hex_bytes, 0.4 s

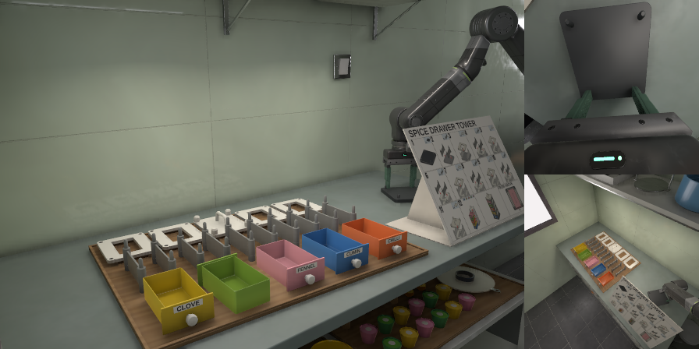R 460 383 1381, 0 100 1, -100 0 -7, 74. Base. Camera 410, -1 24 97, 100 3 0

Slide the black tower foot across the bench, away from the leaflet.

8228438008017F99DF2E3800800800
